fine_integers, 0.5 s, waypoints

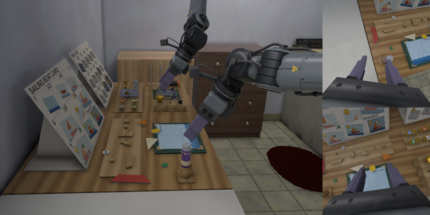R 339 -271 193, 54 -4 -84, -8 -100 0, 60. L 289 132 189, 48 -21 -85, -41 -91 0, 52. Base. Camera 423 813 508, -7 -93 -35, -100 6 2
33934,-27107,19340,29904,-1197,8841,6000,28943,13247,18883,28531,-6197,8057,5155,0,0,0

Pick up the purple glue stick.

33934,-27083,17262,29906,-1194,8844,6000,28866,13216,16837,28532,-6200,8053,5155,4,-12,-1
